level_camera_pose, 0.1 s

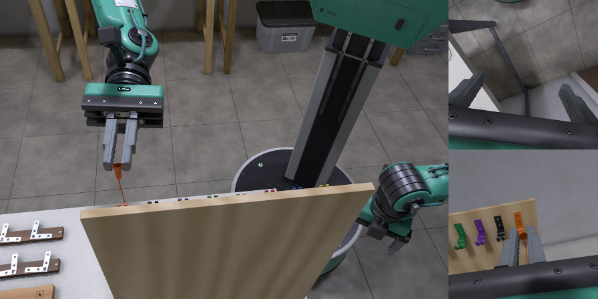R -114 425 324, 4 7 -100, -100 -3 -5, 13. L 376 797 415, 0 100 0, 90 0 -44, 110. Base. Camera 923, 5 77 64, 100 -7 0
R471606331504507400400497495013 L594699354500600500590500456110 B500500500

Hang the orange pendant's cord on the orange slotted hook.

R472606331504507400400497495008
